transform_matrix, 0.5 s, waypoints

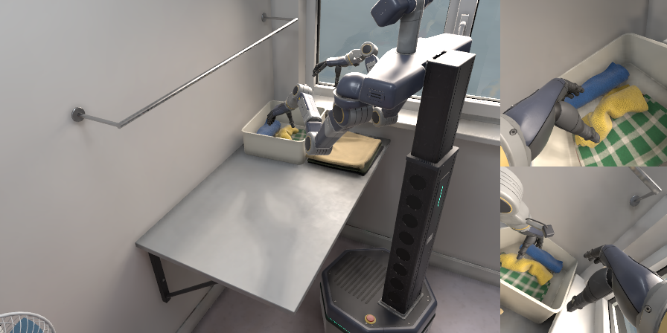R 536 -270 1060, 36 19 -91, 83 39 40, 96, tips 15 -12 123, 21 105 125, 4 106 125, -13 106 122, -28 103 103. L 621 -50 889, 9 -14 -99, -96 -29 -4, 94, tips 15 8 124, 21 -101 126, 4 -101 126, -13 -102 122, -27 -101 104. Base. Camera -543 1229 1808, 62 -55 -56, -70 -71 -7
right matrix: -0.430 0.829 0.358 0.536 0.903 0.387 0.187 -0.270 0.017 0.404 -0.915 1.060; gripper: 0.096; thumb: 0.015 -0.012 0.123; index: 0.021 0.105 0.125; middle: 0.004 0.106 0.125; ring: -0.013 0.106 0.122; little: -0.028 0.103 0.103
left matrix: 0.277 -0.957 0.086 0.621 -0.947 -0.287 -0.143 -0.050 0.161 -0.042 -0.986 0.889; gripper: 0.094; thumb: 0.015 0.008 0.124; index: 0.021 -0.101 0.126; middle: 0.004 -0.101 0.126; ring: -0.013 -0.102 0.122; little: -0.027 -0.101 0.104
base: 0.000 0.000 0.000

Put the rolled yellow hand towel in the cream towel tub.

right matrix: -0.451 0.865 0.219 0.600 0.889 0.412 0.200 -0.223 0.083 0.285 -0.955 1.029; thumb: 0.015 -0.010 0.124; index: 0.021 0.103 0.126; middle: 0.004 0.104 0.125; ring: -0.013 0.104 0.122; little: -0.028 0.101 0.104
left matrix: 0.252 -0.964 0.090 0.609 -0.949 -0.264 -0.174 -0.037 0.191 -0.041 -0.981 0.886; gripper: 0.096; thumb: 0.015 0.010 0.124; index: 0.021 -0.103 0.125; middle: 0.004 -0.104 0.126; ring: -0.013 -0.104 0.122; little: -0.028 -0.102 0.104
